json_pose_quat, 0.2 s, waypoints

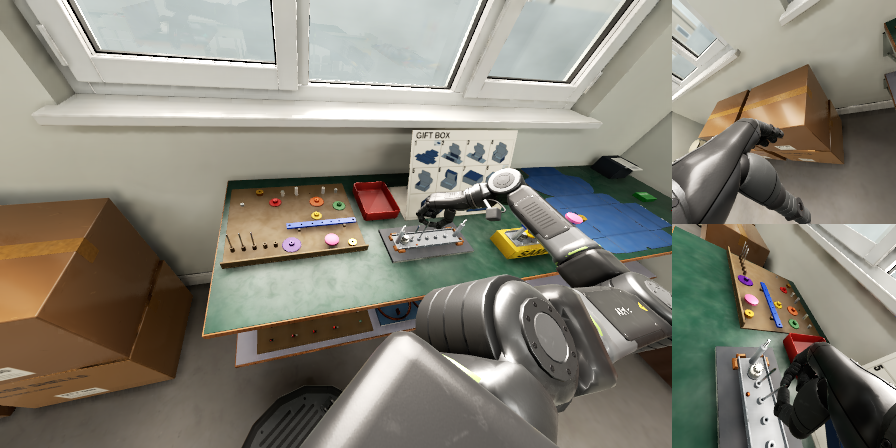R 214 -623 82, 7 8 -99, 95 30 9, 0, tips 18 38 106, 19 52 108, 7 45 63, -10 43 56, -22 42 51. L 450 241 248, 0 0 -100, -100 0 0, 96, tips 15 12 123, 21 -106 124, 4 -106 125, -13 -107 122, -28 -104 102. Base. Head -46 41. Camera 121 -61 558, 42 -54 -73, -71 -70 10
{"right": {"position": [0.214, -0.623, 0.082], "rotation": [0.004, 0.587, 0.808, 0.051], "gripper": 0.000, "thumb": [0.018, 0.038, 0.106], "index": [0.019, 0.052, 0.108], "middle": [0.007, 0.045, 0.063], "ring": [-0.010, 0.043, 0.056], "little": [-0.022, 0.042, 0.051]}, "left": {"position": [0.450, 0.241, 0.248], "rotation": [0.000, -0.707, 0.707, 0.000], "gripper": 0.096, "thumb": [0.015, 0.012, 0.123], "index": [0.021, -0.106, 0.124], "middle": [0.004, -0.106, 0.125], "ring": [-0.013, -0.107, 0.122], "little": [-0.028, -0.104, 0.102]}, "base": [0.000, 0.000, 0.000], "head": [-0.798, 0.721]}

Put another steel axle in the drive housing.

{"right": {"position": [0.214, -0.623, 0.078], "rotation": [0.000, 0.588, 0.807, 0.053], "thumb": [0.020, 0.054, 0.096], "index": [0.022, 0.038, 0.100], "middle": [0.007, 0.044, 0.063], "ring": [-0.010, 0.042, 0.056], "little": [-0.021, 0.041, 0.051]}, "left": {"position": [0.450, 0.241, 0.249]}}
